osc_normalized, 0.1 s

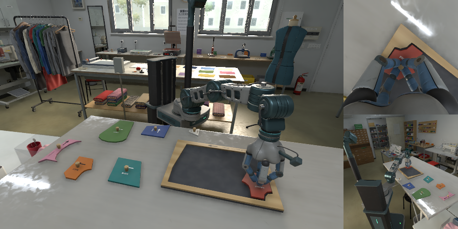R 709 -287 43, 8 -5 -100, -91 -42 -5, 10, tips 0 -14 156, 14 0 157, 0 15 157, -14 0 157. Base. Camera 842 -822 516, -66 60 -45, 67 74 1

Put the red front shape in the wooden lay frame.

[0.016, -0.004, -0.005, 0.000, 0.000, 0.000, 1.00, 0.000, 0.000, 0.000, 0.000, 0.000, 0.000, 0.000, 0.000, 0.000, 0.000, 0.000, 0.000, 0.000, 0.000, 0.000]
